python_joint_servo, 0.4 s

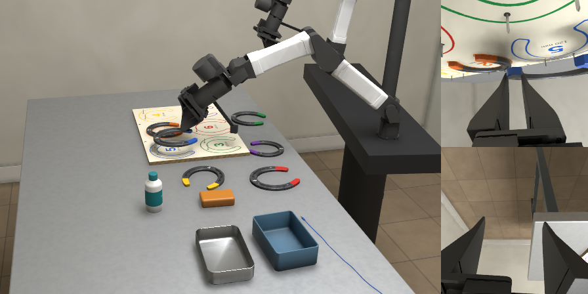R joints 1 -9 121 46 90 1, 340 -295 104, 38 0 -92, -1 100 0, 75. L joints -2 53 59 18 79 -10, 698 297 56, 76 -17 -63, 22 98 0, 17. Camera 748 1897 778, -9 -89 -44, -100 9 2
right.servo_j([0.021, -0.165, 2.109, 0.804, 1.577, 0.010])
right.gripper.move(0.075)
left.servo_j([-0.038, 0.918, 1.034, 0.315, 1.371, -0.166])
left.gripper.move(0.017)

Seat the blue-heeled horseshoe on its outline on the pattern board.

left.servo_j([-0.050, 0.957, 0.990, 0.323, 1.354, -0.178])
left.gripper.move(0.007)
